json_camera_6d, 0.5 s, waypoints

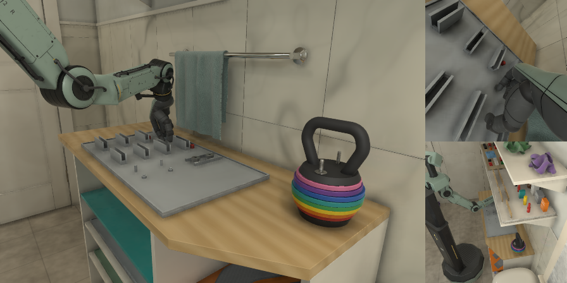R -176 -8 1091, 30 95 12, -45 3 89, 42, tips 19 14 143, 20 98 144, 8 53 89, -13 48 80. Base. Camera 345, 1 -96 -29
{"arm": {"position": [-0.176, -0.008, 1.091], "rotation": [-0.840, 0.324, -0.435, -0.448, 0.035, 0.893], "gripper": 0.042, "thumb": [0.019, 0.014, 0.143], "index": [0.020, 0.098, 0.144], "middle": [0.008, 0.053, 0.089], "ring": [-0.013, 0.048, 0.080]}, "base": [0.000, 0.000, 0.000]}

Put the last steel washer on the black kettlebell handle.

{"arm": {"position": [-0.164, -0.001, 1.078], "rotation": [-0.841, 0.319, -0.437, -0.446, 0.048, 0.894], "gripper": 0.042, "thumb": [0.019, 0.014, 0.143], "index": [0.020, 0.097, 0.144], "middle": [0.008, 0.053, 0.089], "ring": [-0.013, 0.048, 0.079]}, "base": [0.000, 0.000, 0.000]}
